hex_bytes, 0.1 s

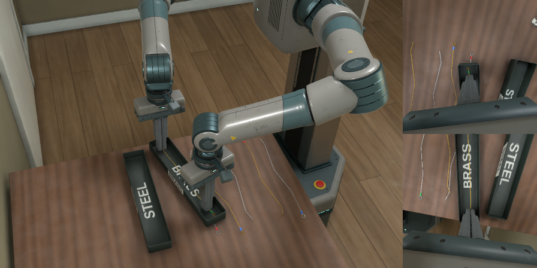R -102 1074 1038, -1 100 -6, -93 -3 -36, 1. L 25 1073 825, 0 100 0, -80 0 -60, 0. Camera 1102, 1 70 71, 100 -1 0

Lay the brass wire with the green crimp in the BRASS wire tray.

800800800800800800F5D7FA7FD805800800800FFF
